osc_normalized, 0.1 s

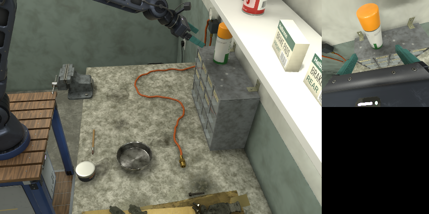R 994 42 425, 82 -1 -58, -1 -100 0, 110. Camera 680 -1052 1028, 11 74 -66, 99 -13 3

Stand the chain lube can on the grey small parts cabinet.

done
